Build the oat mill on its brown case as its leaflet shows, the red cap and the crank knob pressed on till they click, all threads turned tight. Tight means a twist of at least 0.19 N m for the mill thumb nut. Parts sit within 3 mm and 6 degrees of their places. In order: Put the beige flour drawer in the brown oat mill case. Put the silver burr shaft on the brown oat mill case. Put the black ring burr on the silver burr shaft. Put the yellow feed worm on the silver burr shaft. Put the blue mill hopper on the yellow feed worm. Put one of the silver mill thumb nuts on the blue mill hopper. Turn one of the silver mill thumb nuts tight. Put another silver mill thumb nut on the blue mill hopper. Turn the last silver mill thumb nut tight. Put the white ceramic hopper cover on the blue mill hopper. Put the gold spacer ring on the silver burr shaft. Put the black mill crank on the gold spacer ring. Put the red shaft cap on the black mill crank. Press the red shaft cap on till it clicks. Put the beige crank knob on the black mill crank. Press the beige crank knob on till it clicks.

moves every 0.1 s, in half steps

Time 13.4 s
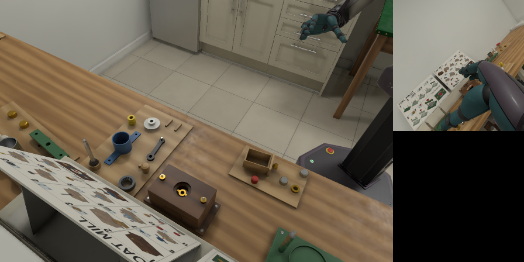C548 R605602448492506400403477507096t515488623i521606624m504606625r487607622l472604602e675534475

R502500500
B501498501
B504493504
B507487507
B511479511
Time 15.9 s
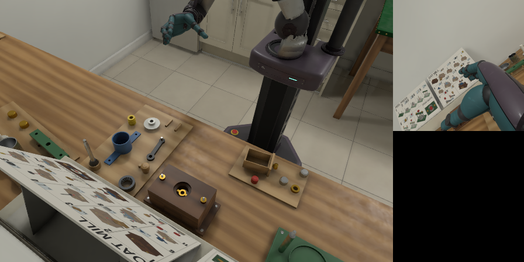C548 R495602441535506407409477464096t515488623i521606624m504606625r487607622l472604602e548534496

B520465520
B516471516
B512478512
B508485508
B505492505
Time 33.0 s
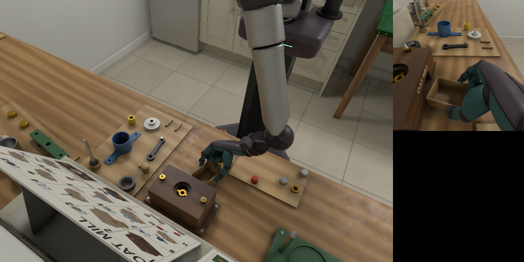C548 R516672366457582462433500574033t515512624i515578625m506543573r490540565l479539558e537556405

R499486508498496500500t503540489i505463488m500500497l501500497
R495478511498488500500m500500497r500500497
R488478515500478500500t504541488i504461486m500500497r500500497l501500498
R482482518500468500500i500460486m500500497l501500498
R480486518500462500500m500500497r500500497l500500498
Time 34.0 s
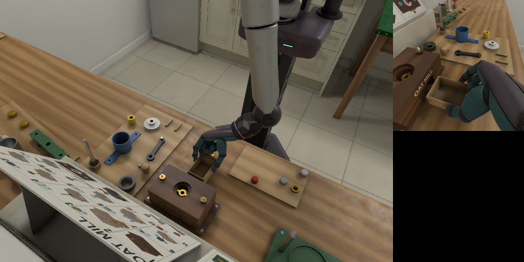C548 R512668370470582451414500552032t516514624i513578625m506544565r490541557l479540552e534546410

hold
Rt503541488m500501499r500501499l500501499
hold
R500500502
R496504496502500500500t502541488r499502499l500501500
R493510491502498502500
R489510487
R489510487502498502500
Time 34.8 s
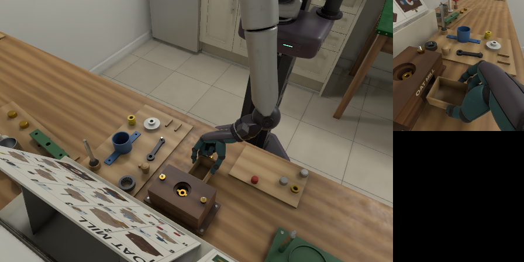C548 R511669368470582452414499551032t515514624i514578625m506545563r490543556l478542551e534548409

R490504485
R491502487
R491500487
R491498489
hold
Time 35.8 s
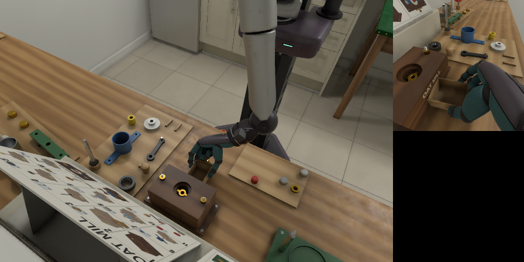C548 R509670365470582452414498550032t512514624i514578625m506545563r490543556l478542551e534549409

R511500513
R512498517
hold
hold
hold
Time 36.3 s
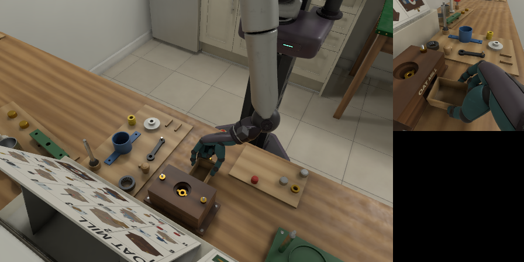C548 R511670367470582452414498550032t513514624i514578625m506545563r490543556l478542551e534548408

hold
R498500504496506498500t506540488
R498500502494510497500
R494502497494510497500
R493500491
R489500487
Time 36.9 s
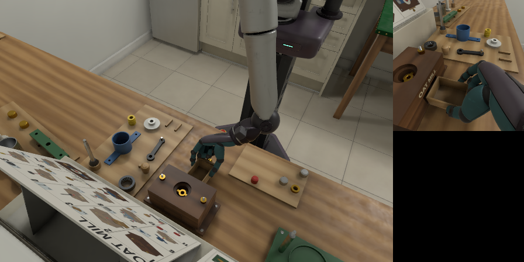C548 R510670367469582451416500554032t515514624i514578625m506545563r490543556l478542551e534549408

R489498487498502500500
R493498491
hold
hold
hold
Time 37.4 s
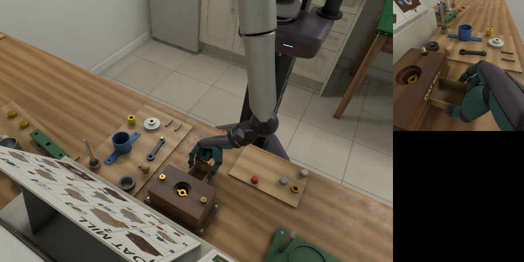C548 R509670364468581451417501555032t515514624i514578625m506545563r490543556l478542551e534550408

R493498491
R486500480
R479500470
R478500465
R479498468
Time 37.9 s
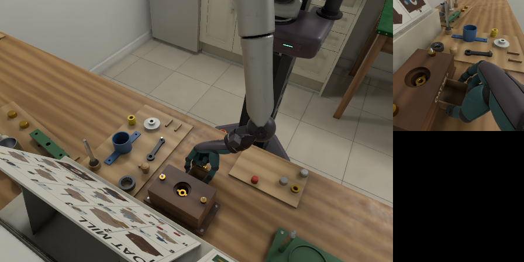C548 R506670360468581451417501555032t515514624i514578625m506545563r490543556l478542551e533551408

R481498474t502531492i504469492
R488498483t500511499i501489499
Rt500499500i500501500
Rt500497500i500503500
Rt501496500i500505500
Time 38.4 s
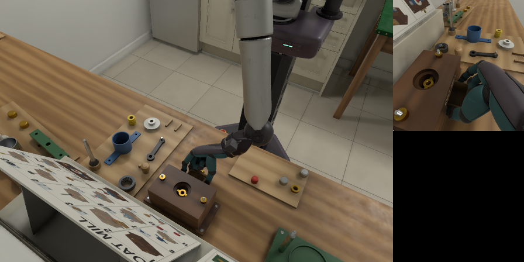C548 R504670356468581451417501555037t514511624i514581625m506545563r490543556l478542551e533552408

Rt502491500i501509500m500499505r500498504l501498503
Rt502492500i501507500m500500506l500499503
Ri501502500m500500507r500498507l500499504
Rt503498500m500500506r500500504
Rt503500500m500499505r500500502l501498504
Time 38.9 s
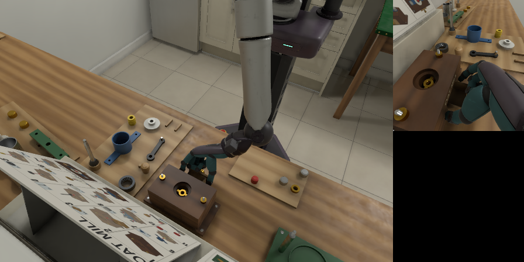C548 R504670356469581451416501555046t514504624i515586625m506544572r490541562l478540556e533552408

Rt503501500r500500502
Rt504502500l501499503
Rr500500502
Rt504502500r500500502
Rt504503500
Rr500499501
Rt504503500
R498490502t504503500
R498474504t505504500
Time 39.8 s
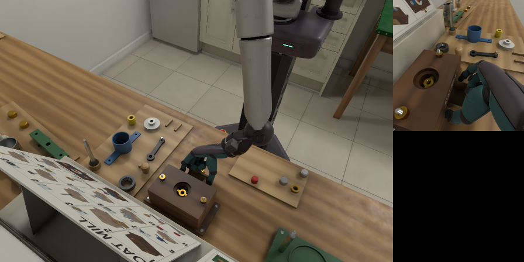C548 R504670356469581451416501555043t514507624i515586625m506543574r490540566l479539559e533552408

R503460510500498500500t502513500i500488500
R510454523500496500500t501506500i500493500
R518462536502494500500t501517499i502482498m500500498r500501498l500500498
R525474547502494500500t501530493i503471492m500500497r500500497l501500497
R529490551t499501501i500499501m500500501r500500501l500500501
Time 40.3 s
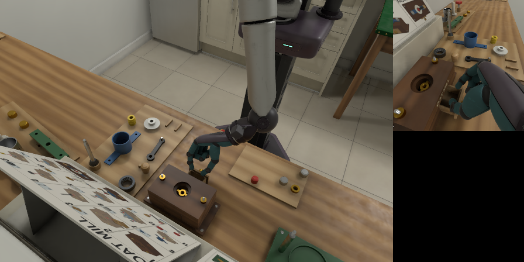C548 R507663361470582451415500552012t516527623i516565623m506543572r490540564l479539558e533544411

R529502551t499492502r500500502l500500502
R523518543l500500502
R515534528
R503542508
R493540491
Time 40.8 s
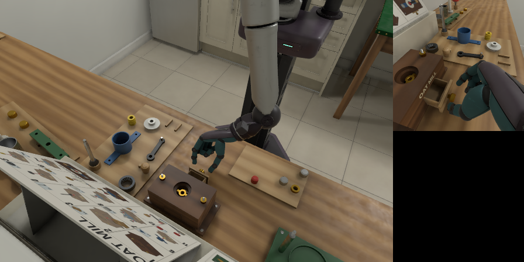C548 R511668367470582451414500552024t515519625i515574626m506543574r490540566l479539559e534546410

R483528476
R478514465
R474504461
R476500463
R479498468
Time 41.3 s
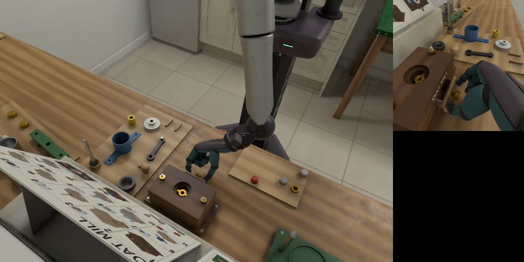C548 R506670360470582451414500552025t515519625i515574626m506543574r490540566l479539559e533551408

R483498474
R488498483
R493498491
hold
hold
Ri500500499
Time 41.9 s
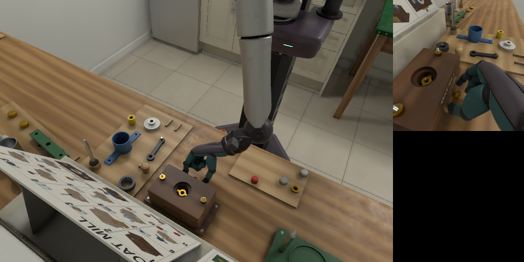C548 R505670357470582451414500552025t513519624i515575625m506543574r490540566l479539559e533552408

Rt502500500
R500496502
R506486515t503500500
R515470528
R522444541
R517420544t500504500i500496501
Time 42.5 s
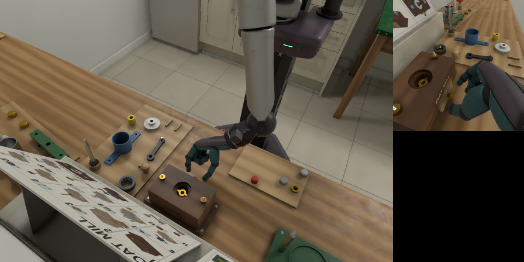C548 R507665361470582451414500552024t516519624i515575625m506543574r490540566l479539559e533547409

R483412542502498498500t499504500
R441416538504496498500t499500500i500499500
R400434531506494497500t500509498i501491498m500500499r500500499l500500499
R376452527506492497500t500501500i500498500m500501500r500499500l501500500
R365464523506492497500r500500501
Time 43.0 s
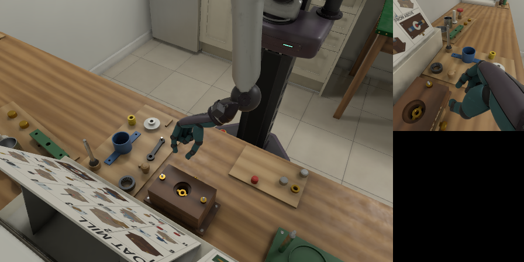C548 R492651368473584452413500549015t516525624i515568625m506543574r490540566l479539559e529532421

R360468525506490499500r500500501l500500501
R360470525504490498500
R360470525504490498500
R361470523504492496500e450498551
R361470523506492497500
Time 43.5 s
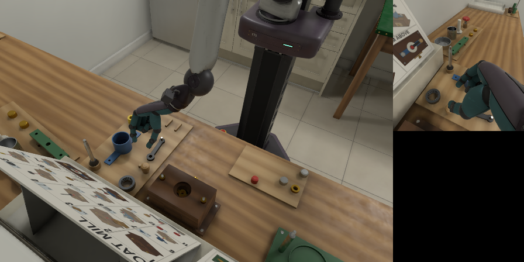C548 R464645372478586454410500543018t515523624i515570626m506544574r490540566l478539560e519529431

R361470523506492497500
R363470523506492497500
R367470523506492499500
R373472520504492498500
R395476519504492498500
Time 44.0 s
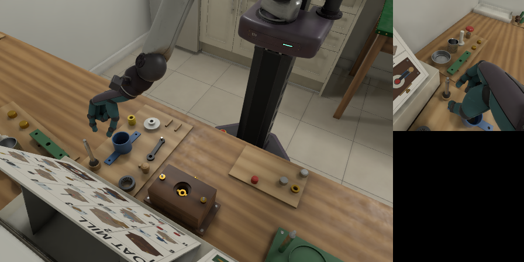C548 R437640377483589457407500538018t515523624i515570626m506544574r490540566l478539560e510532440

R422482514
R457488509
R481494504
hold
hold
hold
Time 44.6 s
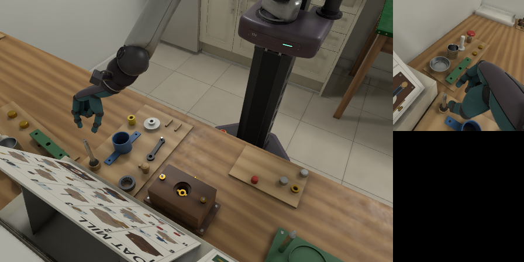C548 R429638378484589457407500536018t515523624i515570626m506544574r490540566l478539560e506535444

hold
hold
R504498500
R506498501
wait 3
R497518492
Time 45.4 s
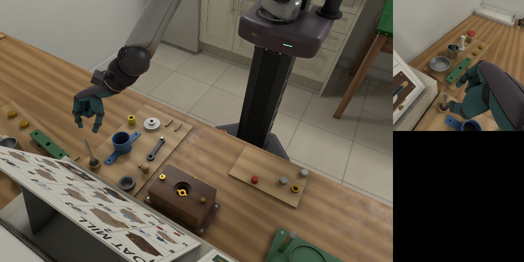C548 R429638378484589457407500536018t515523624i515570626m506544574r490540566l478539560e506535444

R494538483
R492554477
R490556479t500506500i500494500
R492548481
R494542483i500493500
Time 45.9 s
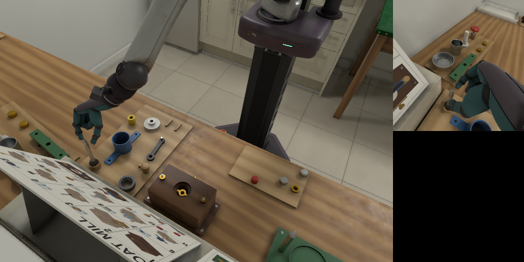C548 R427648374484589458407500536012t515527624i515566626m506544574r490540566l478539560e504543439

R497526490t499504500i500493500
R500514496t499504500i500493500
Rt500504500i501493500
Rt500504500i501493500
Rt500505500i501493499
